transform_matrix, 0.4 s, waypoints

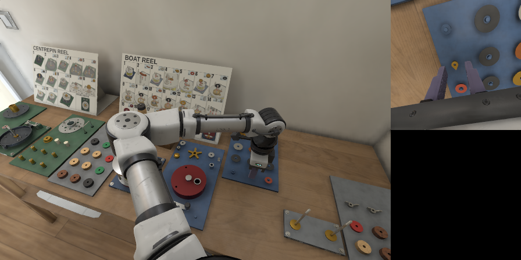R 679 -47 47, 0 0 -100, 100 2 0, 33. Base. Head 18 43. Camera 249 26 603, 70 23 -68, 31 -95 0
matrix: -0.018 1.000 -0.005 0.679 1.000 0.018 -0.001 -0.047 -0.001 -0.005 -1.000 0.047; gripper: 0.033
base: 0.000 0.000 0.000
head: 0.315 0.749

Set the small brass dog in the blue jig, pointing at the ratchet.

matrix: -0.020 1.000 -0.003 0.678 1.000 0.020 -0.002 -0.046 -0.002 -0.003 -1.000 0.029; gripper: 0.025
head: 0.313 0.750
